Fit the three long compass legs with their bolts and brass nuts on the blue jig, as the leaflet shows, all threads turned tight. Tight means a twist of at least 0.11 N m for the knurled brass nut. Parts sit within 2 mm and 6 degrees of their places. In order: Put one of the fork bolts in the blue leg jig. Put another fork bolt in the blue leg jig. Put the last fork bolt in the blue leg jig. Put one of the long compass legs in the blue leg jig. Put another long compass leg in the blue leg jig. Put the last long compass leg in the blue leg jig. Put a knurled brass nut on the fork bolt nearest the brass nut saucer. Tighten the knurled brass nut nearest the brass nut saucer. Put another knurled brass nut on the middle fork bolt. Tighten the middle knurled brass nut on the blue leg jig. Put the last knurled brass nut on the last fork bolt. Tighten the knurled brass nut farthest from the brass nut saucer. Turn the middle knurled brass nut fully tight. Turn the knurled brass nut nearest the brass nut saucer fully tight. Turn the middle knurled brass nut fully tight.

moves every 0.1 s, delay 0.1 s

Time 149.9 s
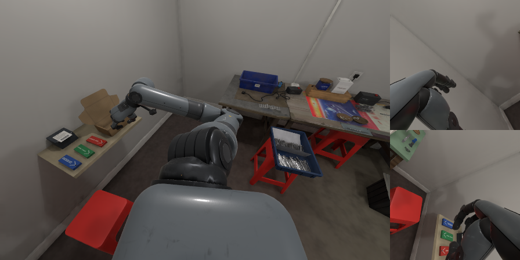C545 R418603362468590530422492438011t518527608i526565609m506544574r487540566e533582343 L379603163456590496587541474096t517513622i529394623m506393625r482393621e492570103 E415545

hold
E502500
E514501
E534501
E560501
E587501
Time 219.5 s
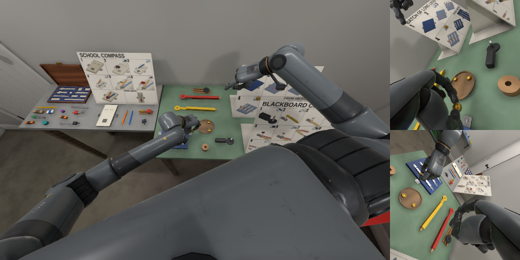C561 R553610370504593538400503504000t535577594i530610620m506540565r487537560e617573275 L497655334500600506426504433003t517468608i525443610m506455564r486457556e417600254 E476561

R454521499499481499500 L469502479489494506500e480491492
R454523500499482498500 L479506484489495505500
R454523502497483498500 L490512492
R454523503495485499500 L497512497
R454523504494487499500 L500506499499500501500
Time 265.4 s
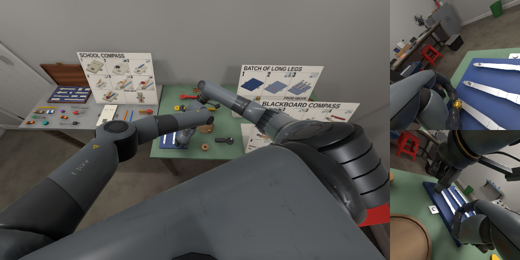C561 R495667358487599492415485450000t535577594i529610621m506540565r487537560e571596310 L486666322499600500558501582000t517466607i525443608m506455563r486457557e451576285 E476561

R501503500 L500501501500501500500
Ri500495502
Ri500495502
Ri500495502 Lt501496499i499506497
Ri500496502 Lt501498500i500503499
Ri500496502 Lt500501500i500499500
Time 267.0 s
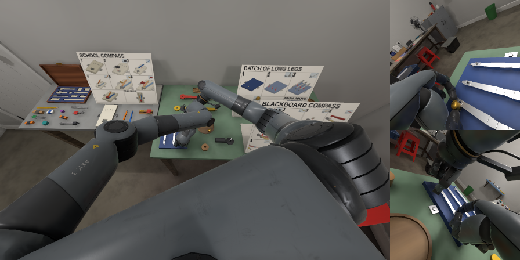C561 R496667358487599492415485450000t535577594i530610621m506540565r487537560e571596310 L486666322499600500558500582007t517470607i525437608m506455563r486457556e451577284 E476561

Ri500496501 L501497501500464499500m500501505r500501505
Ri500496501 L500499502500453500500i500499500m500500506
Ri500495501 L501500502500448500500t501501501m500500506r500501505
L500500503500447500500m500500506r500501505
L499500503500447500500m500501505r500501505e456507489
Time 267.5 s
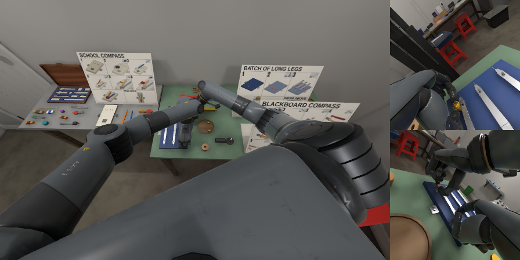C561 R495667358487599492415485450000t535577594i530610620m506540565r487537560e571596310 L487665322499600500484500599008t517471607i525437609m506456570r487459562e440580282 E476561

Ri500495502 L499500503500447500500
Ri500495502 L499499503500447499500m500500502
Ri500495502 L499499502501447499500e449509472
Ri500495502 L498500502501447500500
L497501501501447500500
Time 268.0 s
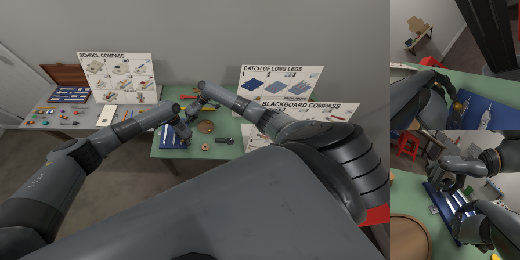C561 R496667358487599492415485449000t535577594i530610620m506540565r487537560e571596310 L487665324499600500413499549009t517471608i525436609m506456575r487459566e420584273 E476561

Ri500496502 L497501500501448499500
Ri500496502 L499500499501450499500
Ri500496502 L500500499502452499500
Ri500496501 L500501498502453499500e504539449
Ri500497501 L500501498502456500500
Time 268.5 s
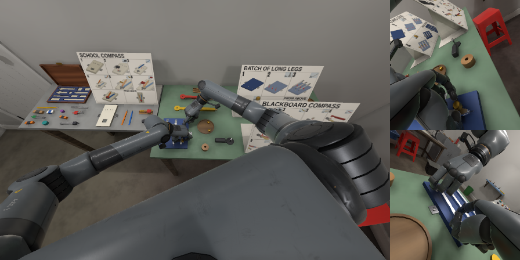C561 R496667358487599492415485449000t535577594i530610621m506540565r487537560e571596310 L485665325500600499414499449009t518471608i525436609m506456575r487459566e406595249 E476561

L499501498501462501500
Ri500496501 L500500499501473501500
Ri500496501
Ri500496501 L501500501501497500500
L501501500501500500500
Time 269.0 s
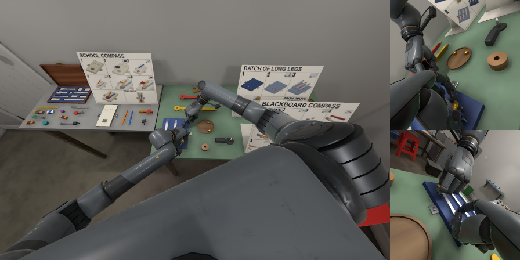C561 R495667358487599492415485450000t535577594i530610620m506540565r487537560e571596310 L484665324500600499448499415009t518471608i525436609m506456575r487459566e413606236 E476561

Ri500496502
Ri500496502 L500500500
Ri500496502 Lt500495500i500505500
Ri500496501
Ri500496501 Li500505500
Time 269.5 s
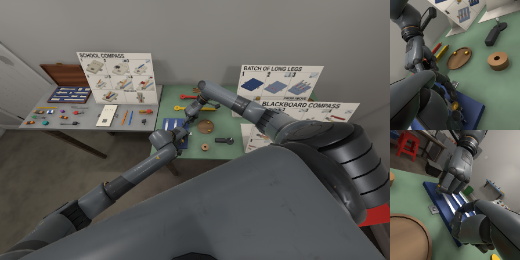C561 R496667358487599492415485450000t535577594i530610621m506540565r487537560e571596310 L485665324500600500448500415005t517469608i525439609m506456575r487459566e414607236 E476561

Ri500496501 Lt500502499i500501500
Ri500496501 Lt500499498i500502498m500500499
Ri500496501 Lt501496497i500505497m500500497r500500497
Ri500496502 Lt501493497i500506497
Lm500500497r500500497
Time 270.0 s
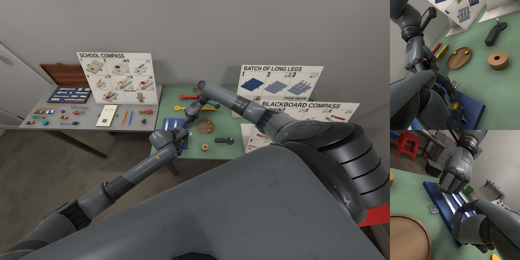C561 R496667358487599492415485450000t535577594i530610620m506540565r487537560e571596310 L485666324500600500448500415003t517469607i525442608m506456573r487459565e414607236 E476561

Ri500496502 L501500500500504500500t501493498i500506498m500500497r500500497
L501500501500512500500i499507497m500500497
Ri500496501 L501500501500522500500t501493498m500500497r500500497
Ri500496501 L501501501499531500500m500500497r500500497
Ri500496501 L502501501499537500500t502492497m500500497
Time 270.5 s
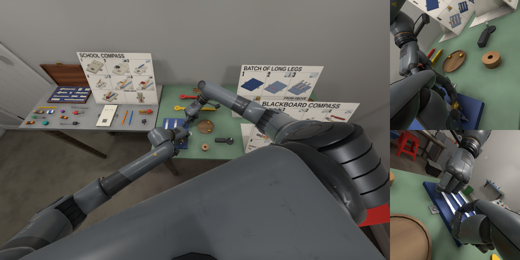C561 R496667358487599492415485450000t535577594i530610621m506540565r487537560e571596310 L485666324500600501429500429002t517468607i525442608m506456568r487459560e407599245 E476561

Ri500496501 L501501501499539499500m500500497r500499498
L501500500499539499500
Ri500496502 L501500500499539500500t502493498m500499498r500499498e510477535
L502500500499539500500
Ri500496502 L502500499499539500500
